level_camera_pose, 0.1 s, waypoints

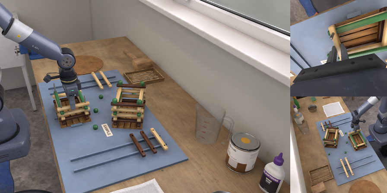R -301 686 1016, 0 100 0, -41 0 91, 15. Base. Camera 794, 1 53 85, 100 -2 0
R425672504500600500459500591015 B500500500

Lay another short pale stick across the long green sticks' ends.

R425671504500600501459500591000 B500499501
